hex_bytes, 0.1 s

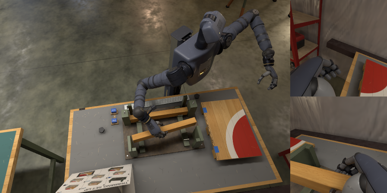R 76 1148 423, 63 75 19, 29 0 -96, 32, tips 15 23 124, 21 70 125, 4 70 125, -13 70 122, -28 69 109. L 780 1084 707, -50 67 -55, -74 0 67, 58, tips 15 -10 124, 21 -83 125, 4 -83 125, -12 -84 121, -27 -85 109. Base. Camera 1339, -4 86 51, 100 5 0

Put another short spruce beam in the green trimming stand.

783806894800800800D0F80080080080080080080080080080080080080080080080080080080080080065C800800800800800800800800800800800800800800800800800800
